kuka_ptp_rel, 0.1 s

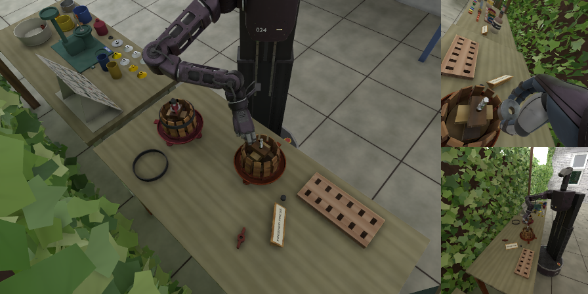R joints 68 46 -89 124 37 -66 72, 449 -60 251, -3 10 -99, 96 29 0, 33, tips 13 14 104, 20 59 105, 5 60 105, -9 35 47, -18 35 43. Torso joints 810. Base. Camera 1038 -55 1082, -54 -10 -83, -9 99 -7

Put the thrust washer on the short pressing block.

PTP_REL {A1 0.96, A2 -2.14, A3 -2.06, A4 0.01, A5 -1.36, A6 -1.74, A7 4.14}
GRIP(18.0)
